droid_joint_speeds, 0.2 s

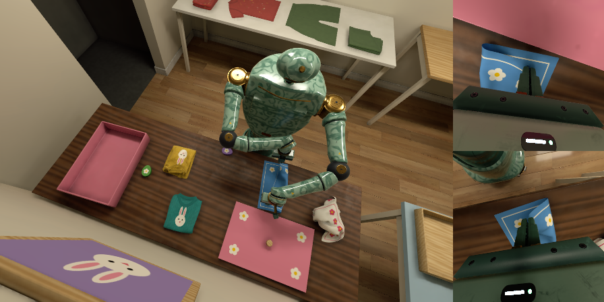R joints 83 -5 -95 106 101 -100 -41, 293 124 79, 0 15 -99, -5 99 15, 2. L joints 89 23 -102 78 109 -86 87, 540 122 16, -1 0 -100, 9 -100 0, 2. Torso joints 295. Base. Camera 821 -85 1124, -41 -10 -90, -32 95 5

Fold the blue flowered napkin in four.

[0.07, -0.16, -0.13, -0.18, 0.19, -0.14, -0.02, 0.95, 0.08, 0.05, 0.01, 0.08, 0.07, -0.07, 0.04, 1.00, 0.000, 0.000, 0.000, 0.00]
